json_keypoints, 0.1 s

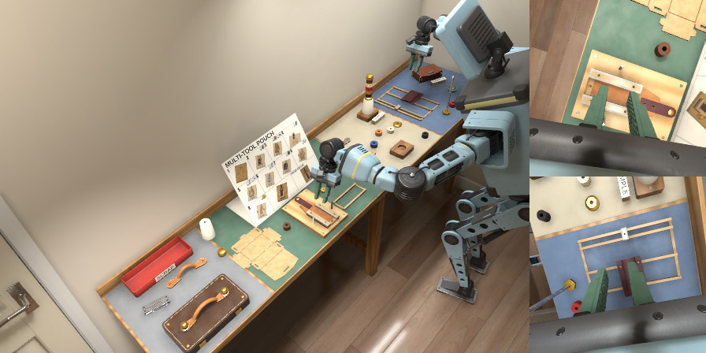R 509 -292 1011, 6 32 -95, 98 -21 -1, 28. L 524 608 931, 3 38 -92, 100 -9 -1, 27. Base. Camera -93 1666 2213, 47 -56 -68, -82 -56 -11
{"right": {"points": [502.1, -330.1, 1124.6, 485.8, -287.1, 1011.2, 532.5, -296.9, 1010.8]}, "left": {"points": [520.2, 562.2, 1041.7, 547.2, 605.6, 930.6, 500.3, 610.0, 931.0]}, "base": [0.0, 0.0, 0.000]}

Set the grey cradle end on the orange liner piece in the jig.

{"right": {"points": [512.7, -310.2, 1092.6, 496.9, -267.4, 979.2, 542.3, -276.9, 978.8]}, "left": {"points": [520.5, 562.4, 1041.4, 547.5, 605.8, 930.3, 500.5, 610.3, 930.7]}, "base": [0.0, 0.1, 0.000]}
